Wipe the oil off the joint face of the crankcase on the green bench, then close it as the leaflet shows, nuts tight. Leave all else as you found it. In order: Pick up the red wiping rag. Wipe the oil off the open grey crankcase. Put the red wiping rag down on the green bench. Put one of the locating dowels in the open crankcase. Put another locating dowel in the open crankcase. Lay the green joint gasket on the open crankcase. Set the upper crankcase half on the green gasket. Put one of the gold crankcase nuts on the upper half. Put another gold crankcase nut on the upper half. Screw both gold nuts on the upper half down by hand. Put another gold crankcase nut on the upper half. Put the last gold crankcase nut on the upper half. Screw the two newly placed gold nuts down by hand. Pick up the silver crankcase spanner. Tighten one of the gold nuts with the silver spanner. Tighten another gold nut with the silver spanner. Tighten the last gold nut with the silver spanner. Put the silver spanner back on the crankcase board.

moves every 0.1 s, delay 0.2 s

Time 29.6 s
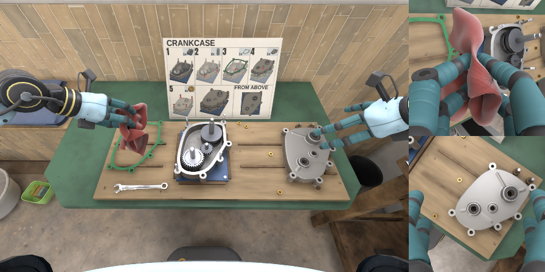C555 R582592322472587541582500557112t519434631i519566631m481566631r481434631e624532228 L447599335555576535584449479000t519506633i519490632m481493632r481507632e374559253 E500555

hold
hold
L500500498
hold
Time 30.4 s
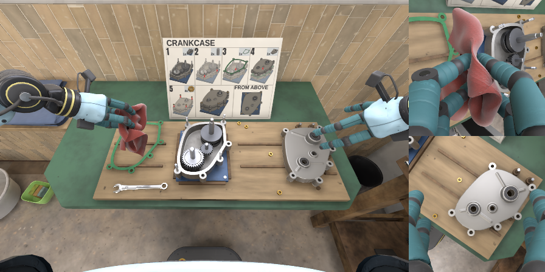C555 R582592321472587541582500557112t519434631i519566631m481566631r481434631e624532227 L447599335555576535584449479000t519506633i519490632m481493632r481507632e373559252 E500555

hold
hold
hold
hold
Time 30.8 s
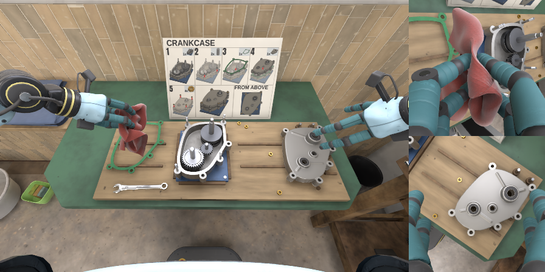C555 R582592321472587541582500557112t519434631i519566631m481566631r481434631e624532227 L447599335554576535584449480000t519506633i519490632m481493632r481507632e373559252 E500555

hold
hold
hold
hold
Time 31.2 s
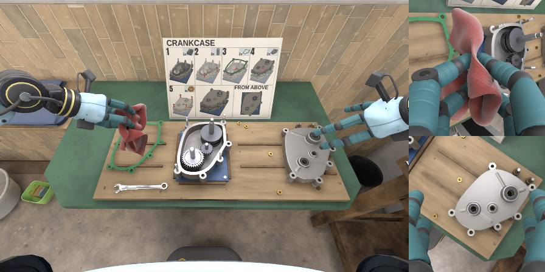C555 R582592321472587541582500557112t519434631i519566631m481566631r481434631e624532228 L447599335555576535584449479000t519506633i519490632m481493632r481507632e373559252 E500555

hold
hold
hold
hold
hold
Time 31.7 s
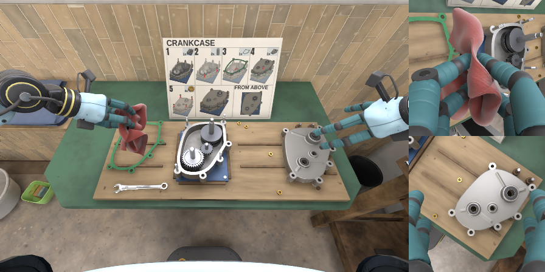C555 R582592321472587541582500557112t519434631i519566631m481566631r481434631e624532228 L447599335555576535584449479000t519506633i519490632m481493632r481507632e373559252 E500555

hold
hold
hold
hold
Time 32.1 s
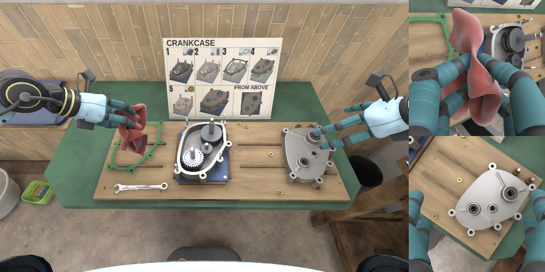C555 R582592321472587541582500557112t519434631i519566631m481566631r481434631e624532228 L447599335555576535584449479000t519506633i519490632m481493632r481507632e373559252 E500555

hold
hold
hold
hold
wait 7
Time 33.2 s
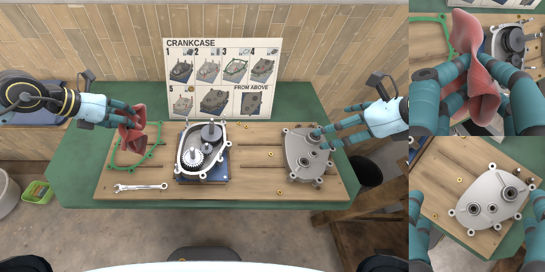C555 R582592321472587541582500557112t519434631i519566631m481566631r481434631e624532228 L447599335555576535584449479000t519506633i519490632m481493632r481507632e373559252 E500555

hold
hold
hold
hold
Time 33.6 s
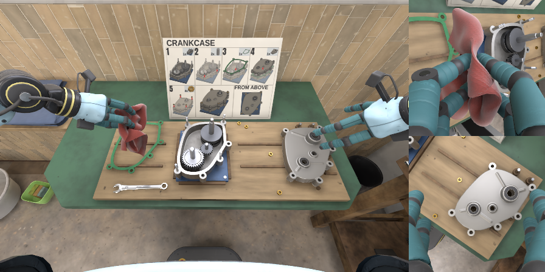C555 R582592321472587541582500557112t519434631i519566631m481566631r481434631e624532228 L447599335555576535584449479000t519506633i519490632m481493632r481507632e373559252 E500555

hold
hold
hold
hold
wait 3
